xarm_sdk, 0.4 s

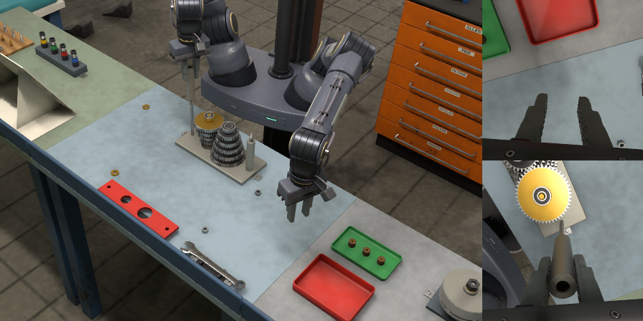R 325 -152 248, 0 -1 -100, 83 -56 0, 24. L 620 324 172, 0 0 -100, 82 -57 0, 33. Base. Camera 1572 600 1246, -67 -31 -68, -44 90 3
right.set_servo_cartesian([325.1, -151.9, 248.1, 179.8, 0.2, 55.9])
right.set_gripper_position(184)
left.set_servo_cartesian([619.9, 323.7, 171.6, 179.9, 0.0, 55.3])
left.set_gripper_position(253)
base.move(0.0, 0.0, 0.0)

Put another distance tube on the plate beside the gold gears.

right.set_servo_cartesian([324.6, -152.4, 185.9, 180.2, 0.0, 55.9])
right.set_gripper_position(0)
left.set_servo_cartesian([620.0, 323.9, 171.5, 179.9, 0.0, 55.3])
base.move(0.0, -0.1, 0.0)
